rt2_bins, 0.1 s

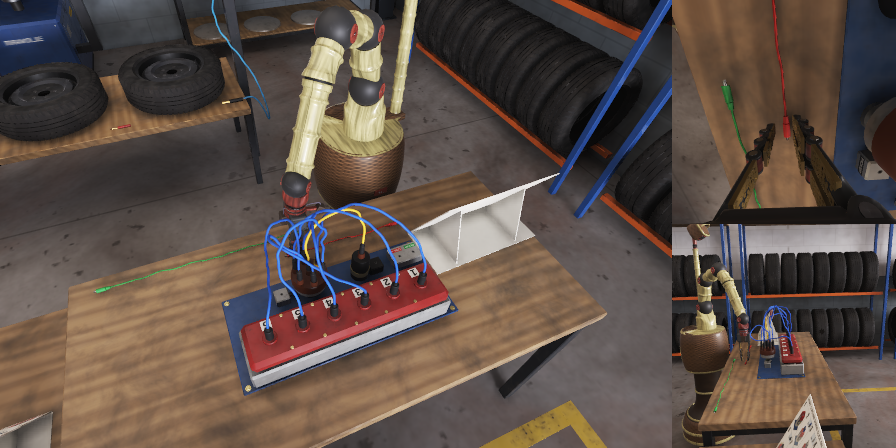R 349 -444 38, -1 -9 -100, 99 -13 0, 28. Base. Camera 1116 -700 1059, -58 31 -75, 46 89 1

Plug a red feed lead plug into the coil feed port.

0 129 128 126 128 126 130 201 128 128 128
